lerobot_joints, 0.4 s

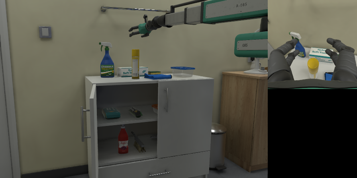R joints 76 94 143 0 -12 90, 285 -928 1175, 24 -95 -21, -97 -25 0, 81, tips 19 -49 147, 18 48 147, -18 48 146, -18 -49 146. Torso joints 896. Camera 812 631 1048, -31 -94 -16, -95 31 0
{"j1.pos": 75.8, "j2.pos": 93.9, "j3.pos": 142.8, "j4.pos": 0.2, "j5.pos": -12.1, "j6.pos": 89.9, "grip.pos": 64, "thumb_x.pos": 18.9, "thumb_y.pos": -48.7, "thumb_z.pos": 146.9, "index_x.pos": 18.4, "index_y.pos": 48.4, "index_z.pos": 146.9, "middle_x.pos": -18.4, "middle_y.pos": 48.2, "middle_z.pos": 146.3, "ring_x.pos": -18.4, "ring_y.pos": -49.0, "ring_z.pos": 146.4, "t1.pos": 896.3}

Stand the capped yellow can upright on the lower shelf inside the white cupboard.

{"j1.pos": 75.8, "j2.pos": 94.0, "j3.pos": 142.9, "j4.pos": 0.2, "j5.pos": -12.3, "j6.pos": 89.8, "grip.pos": 64, "thumb_x.pos": 18.8, "thumb_y.pos": -48.9, "thumb_z.pos": 146.9, "index_x.pos": 18.4, "index_y.pos": 49.2, "index_z.pos": 146.8, "middle_x.pos": -18.4, "middle_y.pos": 48.5, "middle_z.pos": 146.3, "ring_x.pos": -18.4, "ring_y.pos": -49.1, "ring_z.pos": 146.4, "t1.pos": 859.8}
